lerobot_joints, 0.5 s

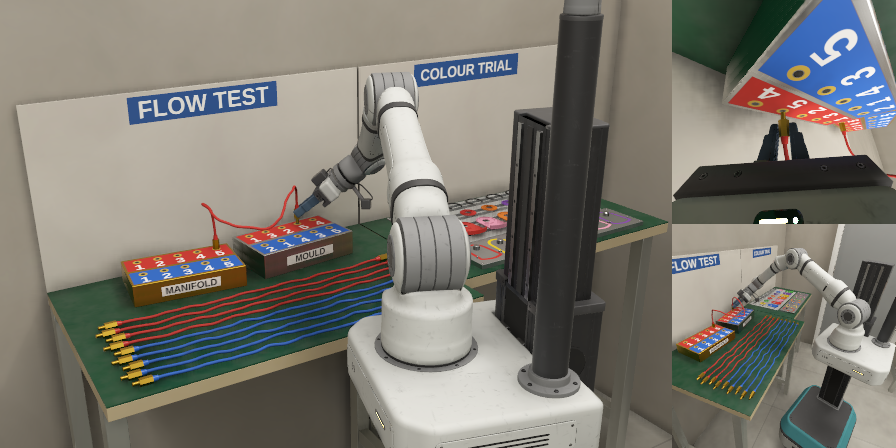R joints 98 60 69 63 57 -116, 118 -740 896, 71 -31 -64, 39 92 -1, 14. Torso joints 501. Base. Camera 451 1033 1532, -22 -91 -35, -97 24 -2
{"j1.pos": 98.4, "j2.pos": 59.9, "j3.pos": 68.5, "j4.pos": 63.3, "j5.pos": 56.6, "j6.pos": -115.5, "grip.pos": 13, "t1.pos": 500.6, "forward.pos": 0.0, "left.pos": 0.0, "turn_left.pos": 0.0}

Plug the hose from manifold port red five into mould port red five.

{"j1.pos": 98.2, "j2.pos": 61.7, "j3.pos": 67.6, "j4.pos": 63.1, "j5.pos": 55.9, "j6.pos": -115.6, "grip.pos": 0, "t1.pos": 500.5, "forward.pos": 0.2, "left.pos": 0.0, "turn_left.pos": 0.0}
